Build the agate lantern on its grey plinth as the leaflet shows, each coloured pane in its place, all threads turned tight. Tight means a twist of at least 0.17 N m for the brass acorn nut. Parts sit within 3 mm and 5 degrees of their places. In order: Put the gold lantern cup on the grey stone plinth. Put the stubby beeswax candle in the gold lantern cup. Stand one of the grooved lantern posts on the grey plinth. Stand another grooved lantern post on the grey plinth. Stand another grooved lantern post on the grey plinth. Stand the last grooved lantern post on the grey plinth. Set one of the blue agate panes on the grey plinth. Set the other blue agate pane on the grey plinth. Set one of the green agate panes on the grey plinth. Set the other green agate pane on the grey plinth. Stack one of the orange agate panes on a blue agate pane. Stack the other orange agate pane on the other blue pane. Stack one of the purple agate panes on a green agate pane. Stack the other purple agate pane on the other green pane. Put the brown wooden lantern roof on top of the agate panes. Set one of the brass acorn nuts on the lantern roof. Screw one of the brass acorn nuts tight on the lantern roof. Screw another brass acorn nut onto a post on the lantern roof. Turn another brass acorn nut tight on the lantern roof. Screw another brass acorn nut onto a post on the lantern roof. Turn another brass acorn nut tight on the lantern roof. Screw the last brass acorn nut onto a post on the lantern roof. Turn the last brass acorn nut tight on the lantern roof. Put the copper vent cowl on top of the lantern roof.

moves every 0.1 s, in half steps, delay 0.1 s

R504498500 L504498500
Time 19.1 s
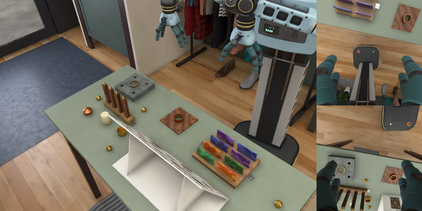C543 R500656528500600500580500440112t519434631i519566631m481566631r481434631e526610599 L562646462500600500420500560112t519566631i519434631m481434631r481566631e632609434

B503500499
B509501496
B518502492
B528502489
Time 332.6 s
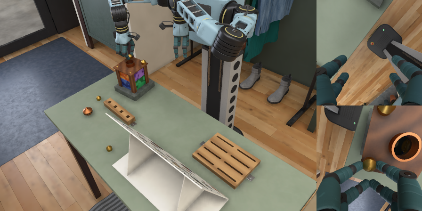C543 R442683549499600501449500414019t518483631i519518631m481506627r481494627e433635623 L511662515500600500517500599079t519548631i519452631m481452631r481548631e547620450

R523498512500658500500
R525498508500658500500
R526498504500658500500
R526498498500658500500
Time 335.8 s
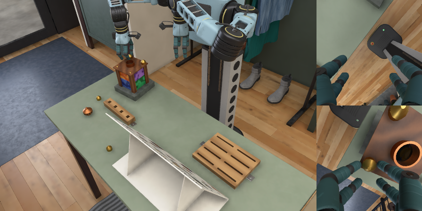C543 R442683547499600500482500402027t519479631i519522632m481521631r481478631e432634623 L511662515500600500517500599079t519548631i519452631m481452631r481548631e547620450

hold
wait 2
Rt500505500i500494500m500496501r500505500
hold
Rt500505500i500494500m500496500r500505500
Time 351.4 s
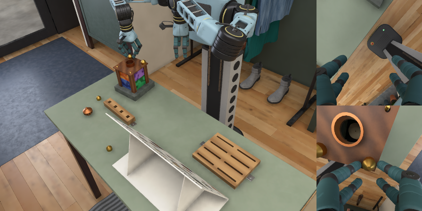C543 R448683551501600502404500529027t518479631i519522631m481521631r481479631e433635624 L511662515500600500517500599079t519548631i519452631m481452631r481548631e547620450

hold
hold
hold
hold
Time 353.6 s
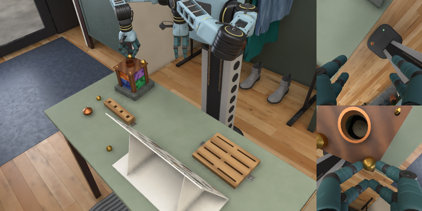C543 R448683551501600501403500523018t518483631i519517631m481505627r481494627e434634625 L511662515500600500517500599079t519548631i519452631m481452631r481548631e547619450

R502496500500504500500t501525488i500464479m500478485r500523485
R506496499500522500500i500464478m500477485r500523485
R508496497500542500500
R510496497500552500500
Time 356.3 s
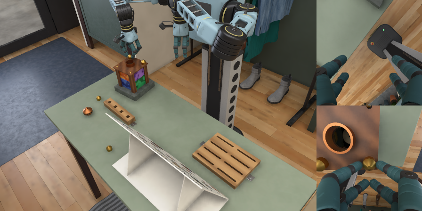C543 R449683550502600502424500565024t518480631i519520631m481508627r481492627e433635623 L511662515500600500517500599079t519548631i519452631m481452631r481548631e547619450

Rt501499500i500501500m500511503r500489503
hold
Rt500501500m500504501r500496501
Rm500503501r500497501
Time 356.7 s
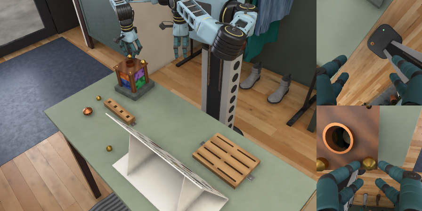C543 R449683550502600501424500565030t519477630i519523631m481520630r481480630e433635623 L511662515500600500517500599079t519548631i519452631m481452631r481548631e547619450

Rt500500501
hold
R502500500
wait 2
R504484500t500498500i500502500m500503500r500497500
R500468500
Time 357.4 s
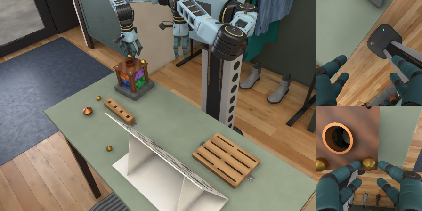C543 R449682550502600502424500565030t519477631i519523631m481523631r481477631e433635623 L511662515500600500517500599079t519548631i519452631m481452631r481548631e547619450

R487452489500502502500r500498500
R464446473500504502500m500501500e489478471
R431450446e482482450
R400464423500506502500
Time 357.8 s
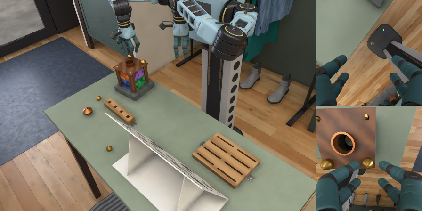C543 R444675546501600501425500566034t519475631i519525631m481525631r481475631e431632620 L511662516500600500517500599079t519548631i519452631m481452631r481548631e547619450

R378486407498508502500
R368510400498508502500
R370542402498508504500
R378572409498508504500
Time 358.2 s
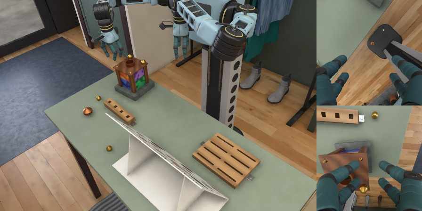C543 R424675531502600501428501570034t519475631i519525631m481525631r481475631e429633605 L511662515500600500517500599079t519548631i519452631m481452631r481548631e547620450

R394604422
R413628436497506506500
R436642454
R458642470
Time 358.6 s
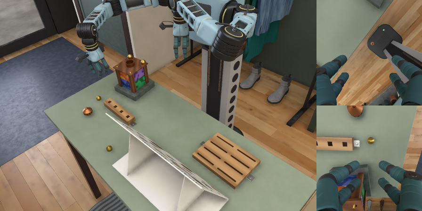C543 R410690520502600501431501572034t519475631i519525631m481525631r481475631e429637595 L511662515500600500517500599079t519548631i519452631m481452631r481548631e547620450

R477618484
R491588493
R498552500
hold
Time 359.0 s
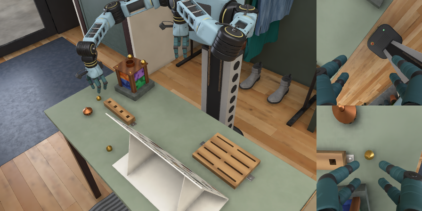C543 R405708517501600501431500572034t519475631i519525631m481525631r481475631e431644588 L511662515500600500517500599079t519548631i519452631m481452631r481548631e547620450

R502510502
hold
hold
hold
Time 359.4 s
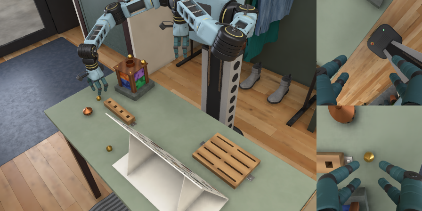C543 R405710517500600500431500572034t519475631i519525631m481525631r481475631e431645589 L511662515500600500517500599079t519548631i519452631m481452631r481548631e547620450

R502510500
R504524500
R504540500
R504548500
R502542500
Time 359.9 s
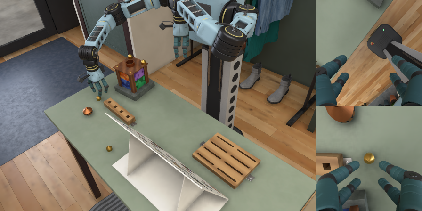C543 R405714517500600500431500572034t519475631i519525631m481525631r481475631e431647588 L511662515500600500517500599079t519548631i519452631m481452631r481548631e547620450

R502532500
R502520500
R502512500t500507500i500495500m500494500r500506500
R502506500t500505500i500496500m500496500r500504500
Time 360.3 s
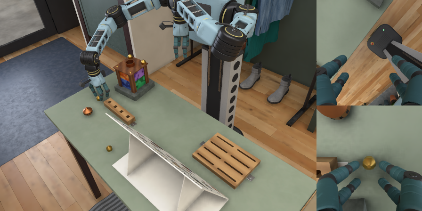C543 R405720517500600500431500572034t519475631i519525631m481525631r481475631e432649587 L511662515500600500517500599079t519548631i519452631m481452631r481548631e547620450

Rt500505498i500493498m500492498r500507498
Rt500505500i500497500m500496500r500504500
R502500502t500505500i500496500m500495500r500504500
Rt500499501i500502501r500503501
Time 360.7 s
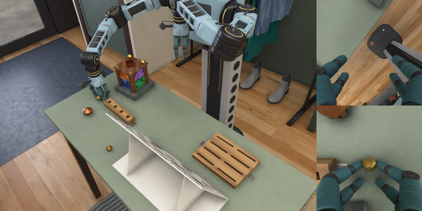C543 R405721517500600500431500572022t519482631i519520630m481518630r481482630e432650587 L511662515500600500517500599079t519548631i519452631m481452631r481548631e547620450

Rm500496501r500504501
Rt500504499i500497499m500497499r500503499
Rt500510497i500488496m500491496r500509496
Rt500514495i500481494m500484493r500515493
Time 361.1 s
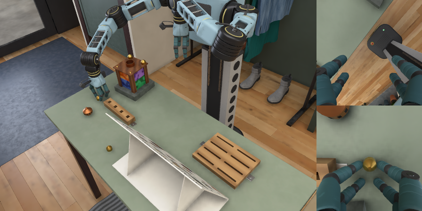C543 R405721517500600500431500572023t519481631i519521631m481515631r481485631e432650587 L511662515500600500517500599079t519548631i519452631m481452631r481548631e547620450

Rt500513495i500480493m500484493r500516493
Rt500513495i500480492
Ri500480492r500508496
hold
hold
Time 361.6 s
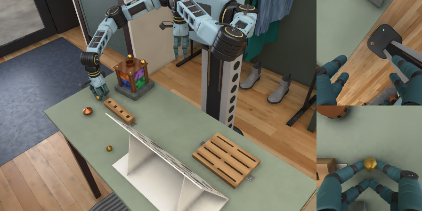C543 R405721517500600500431500572018t519485630i519519631m481506627r481494627e432650587 L511662515500600500517500599079t519548631i519452631m481452631r481548631e547620450

R502484500
R504466500
R506434505
R507404513
R512376527
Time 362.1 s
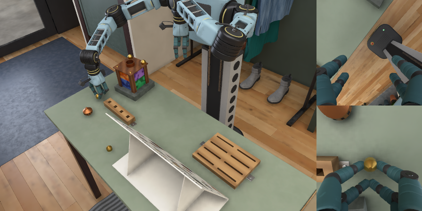C543 R405717517500600500431500572018t519485630i519519631m481506627r481494627e432648588 L511662515500600500517500599079t519548631i519452631m481452631r481548631e547620450

R516360544
R525356562
R529362577
R535376585
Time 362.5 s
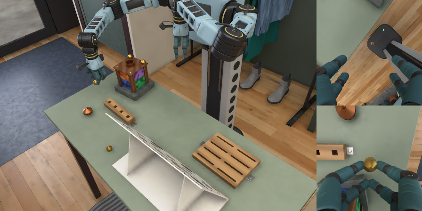C543 R407696522499600499431500572018t519485630i519519631m481506627r481494627e429640597 L511662515500600500517500599079t519548631i519452631m481452631r481548631e547620450

R534396587
R530424573
R521448554e506476545
R515472531
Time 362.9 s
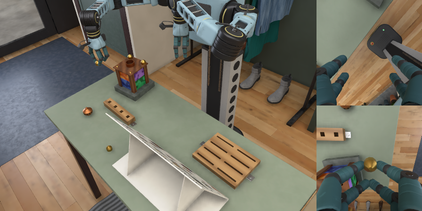C543 R412679536499600499431500572018t519485630i519519631m481506627r481494627e429634610 L511662516500600500517500599079t519548631i519452631m481452631r481548631e547620450

R509486517
R505494507
hold
hold
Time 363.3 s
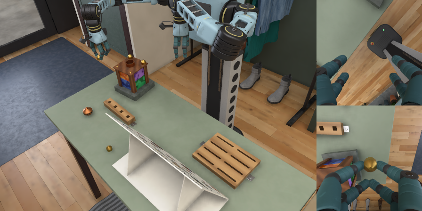C543 R414675540500600500431500572018t519485630i519519631m481506627r481494627e430632614 L511662515500600500517500599079t519548631i519452631m481452631r481548631e547619450

hold
B501502500
B504508500
B508516500
B512525500
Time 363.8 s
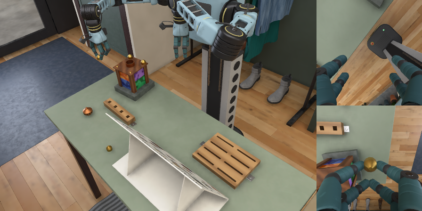C543 R414675539500600500431500572018t519485630i519519631m481506627r481494627e430632612 L511662515500600500517500599079t519548631i519452631m481452631r481548631e548619448

B516533500
B520541499
B523547499
B526552500
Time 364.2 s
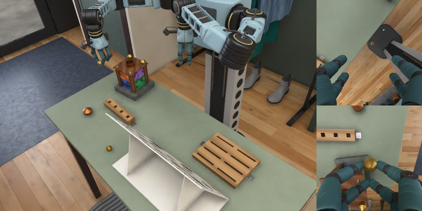C543 R418675523500600500431500572018t519485630i519519631m481506627r481494627e434632597 L516662499500600500517500599079t519548631i519452631m481452631r481548631e553619433

B528556500
B529559499
B530560499
B530561500
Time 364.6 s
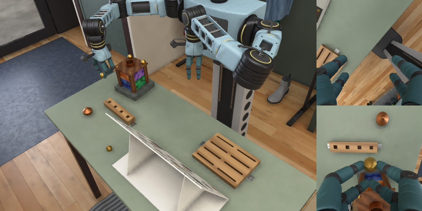C543 R425675498500600500431500572018t519485630i519519631m481506627r481494627e442632571 L523662473500600500517500599079t519548631i519452631m481452631r481548631e559619407

B529560500
B528558499
B527555499
B525551500
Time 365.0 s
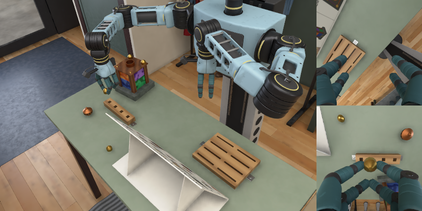C543 R433675469500600500431500573018t519485630i519519631m481506627r481494627e450632544 L531662445500600500517500599079t519548631i519452631m481452631r481548631e566619379

B522545500
B519538499
B515530499
B511522500
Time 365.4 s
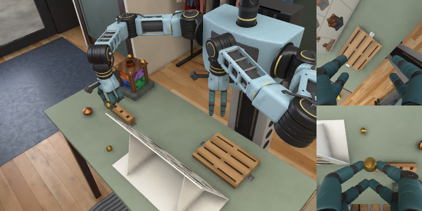C543 R439675447500600500431500573018t519485630i519519631m481506627r481494627e456632522 L537662423500600500517500599079t519548631i519452631m481452631r481548631e572619358

B507514500
hold
hold
hold
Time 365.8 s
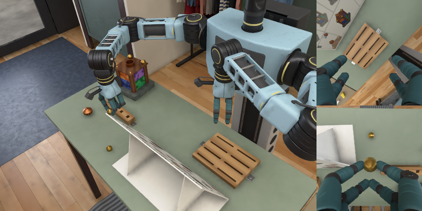C543 R441675440500600500431500573018t519485630i519519631m481506627r481494627e458632515 L539662416500600500517500599079t519548631i519452631m481452631r481548631e574619350

R501500516500508500500 B500500500
R499500530500520500500
R498500562500540500500
R495500598500560500500
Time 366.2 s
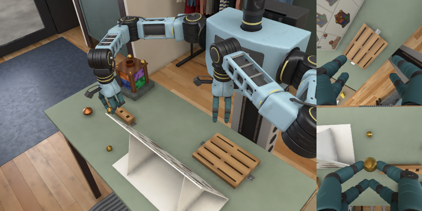C543 R441675443500600500434500575018t519485630i519519631m481506627r481494627e458632517 L538662416500600500517500599079t519548631i519452631m481452631r481548631e574619350

R492500634500578500500
R490500658500592500500
R489502670500600500500
R489502672502604500500
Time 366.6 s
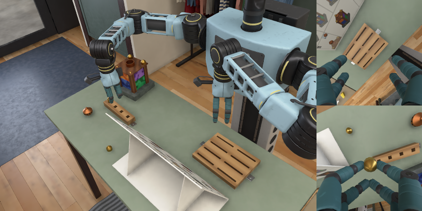C543 R439676461500600499467501594018t519485630i519519631m481506627r481494627e464631533 L538662416500600500517500599079t519548631i519452631m481452631r481548631e574619350

R491504674502606498500
R491504674502606498500
R490504676502606498500e607482586
R491504674502606500500e602486569
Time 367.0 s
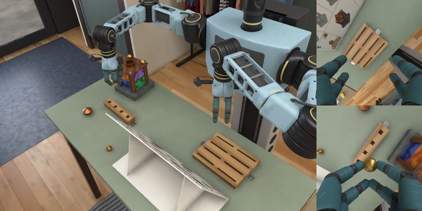C543 R436677489500600499524501597018t519485630i519519631m481506627r481494627e480628552 L538662416500600500517500599079t519548631i519452631m481452631r481548631e574619350

R492504662502598500500
R493506644502588500500
R494506612502568500500t500512496i500479491
R497506580502548500500
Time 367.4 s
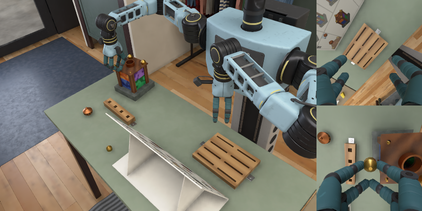C543 R434678515500600499572501570018t519485630i519519631m481506627r481494627e495625562 L538662417500600500517500599079t519548631i519452631m481452631r481548631e574619350

R500502546502528500500
hold
hold
R502498502
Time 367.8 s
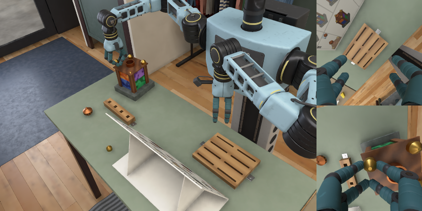C543 R434679525500600500585500553018t519485631i519519630m481506627r481494627e500624564 L538662416500600500517500599079t519548631i519452631m481452631r481548631e574619350

hold
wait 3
R504498498
hold
hold
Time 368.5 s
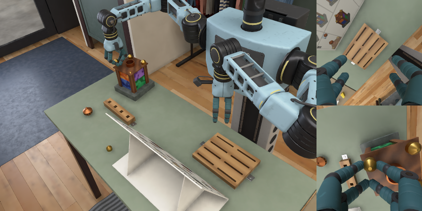C543 R434679526500600500585500553018t519485631i519519630m481506627r481494627e500624564 L538662416500600500517500599079t519548631i519452631m481452631r481548631e574619350

R502498498
hold
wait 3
R502502500
R502506498
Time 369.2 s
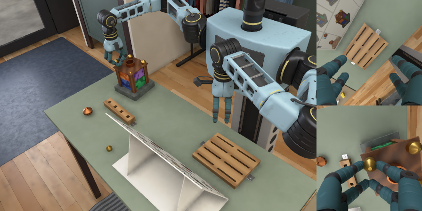C543 R434679525500600500585500553018t519485631i519519630m481506627r481494627e500624564 L538662416500600500517500599079t519548631i519452631m481452631r481548631e574619350

R500510498
R502512498
R502510498
R502510500
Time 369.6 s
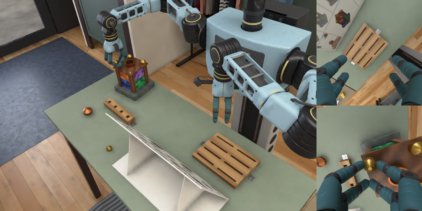C543 R433680525500600500585500553018t519485631i519519630m481506627r481494627e499624564 L538662416500600500517500599079t519548631i519452631m481452631r481548631e574619350

R502508500
R502508500
hold
R504504498
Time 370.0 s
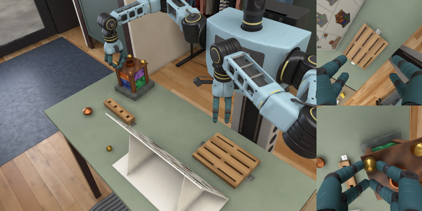C543 R433682525500600500585500553017t519485631i519518630m481506627r481494627e499624564 L538662416500600500517500599079t519548631i519452631m481452631r481548631e574619350

hold
R502498500
R502498500
hold
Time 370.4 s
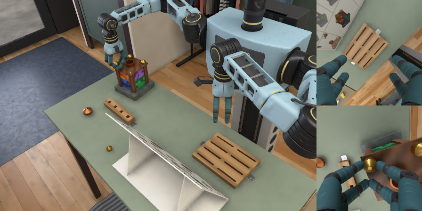C543 R433682525500600500585500553017t519485631i519518630m481506627r481494627e499624564 L538662416500600500517500599079t519548631i519452631m481452631r481548631e574619350

hold
hold
hold
R504490498
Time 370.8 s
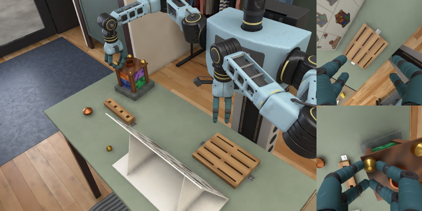C543 R433682525500600500585500553017t519485631i519518630m481506627r481494627e499624564 L538662416500600500517500599079t519548631i519452631m481452631r481548631e574619350

R504484498
hold
R504490500
hold
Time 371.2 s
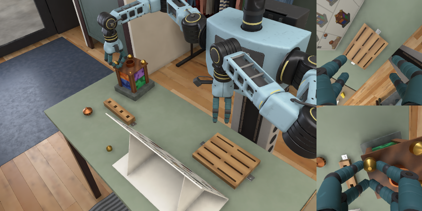C543 R433681525500600500585500553017t519485631i519518630m481506627r481494627e499624564 L538662416500600500517500599079t519548631i519452631m481452631r481548631e574619350

hold
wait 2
R504502500
R504504500i500480492
R504506500
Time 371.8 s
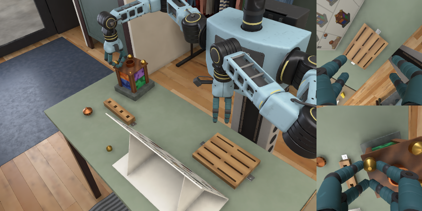C543 R433681525500600500585500553017t519485631i519518630m481506627r481494627e499624564 L538662416500600500517500599079t519548631i519452631m481452631r481548631e574619350

R504508500
R504508498
R504506498
R502506500
